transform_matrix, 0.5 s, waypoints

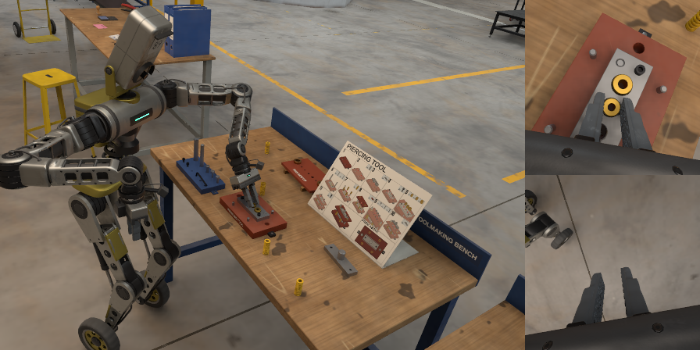R 375 -360 190, 0 0 -100, 87 -49 0, 22. L 508 147 60, 52 -14 -84, -26 -97 0, 21. Base. Camera 1085 -1142 1032, -34 79 -51, 89 45 10
right matrix: 0.495 0.869 -0.002 0.375 0.869 -0.495 0.002 -0.360 0.001 -0.003 -1.000 0.190; gripper: 0.022
left matrix: 0.813 -0.260 0.521 0.508 -0.221 -0.966 -0.136 0.147 0.538 -0.004 -0.843 0.060; gripper: 0.021
base: 0.000 0.000 0.000

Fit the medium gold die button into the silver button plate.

left matrix: 0.813 -0.260 0.521 0.508 -0.221 -0.966 -0.136 0.147 0.538 -0.004 -0.843 0.059; gripper: 0.033
